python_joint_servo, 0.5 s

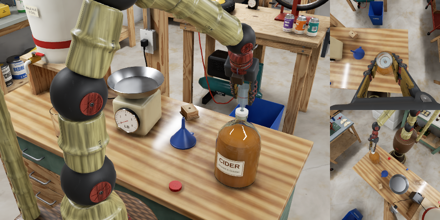R joints 21 3 13 109 25 32 135, 609 -151 362, 46 6 -88, 10 -99 -2, 40. Torso joints 338. Base. Camera -379 -494 974, 70 46 -55, 54 -84 -2
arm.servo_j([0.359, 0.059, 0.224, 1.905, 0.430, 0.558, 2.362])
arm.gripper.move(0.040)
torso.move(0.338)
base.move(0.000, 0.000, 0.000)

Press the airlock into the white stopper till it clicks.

arm.servo_j([0.358, 0.072, 0.247, 1.912, 0.458, 0.519, 2.328])
arm.gripper.move(0.032)
